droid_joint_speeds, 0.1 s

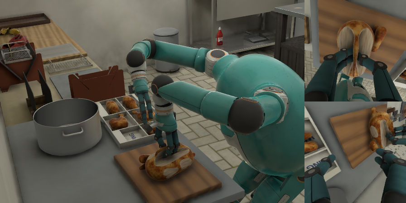R joints 114 65 -63 112 112 -65 -15, 462 -3 130, 0 58 -82, 3 82 58, 98, tips 0 -58 146, 12 58 147, -12 57 147. L joints 132 82 -86 119 -69 89 0, 438 211 107, 0 1 -100, 43 -90 -1, 0, tips 0 6 144, 12 -7 146, -12 -9 146. Torso joints 370. Base. Camera 683 1290 804, -17 -89 -42, -97 22 -6

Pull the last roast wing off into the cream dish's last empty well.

[-0.08, -0.31, -0.07, -0.36, 0.19, 0.23, 0.82, 0.22, 0.000, 0.000, 0.000, 0.000, 0.000, 0.000, 0.000, 0.000, 0.000, 0.00, 0.00, 0.00, 0.00, 0.00, 0.00, 0.00, 1.00, 0.000, 0.000, 0.000, 0.000, 0.000, 0.000, 0.000, 0.000, 0.000, 0.000, 0.000, 0.000, 0.00]
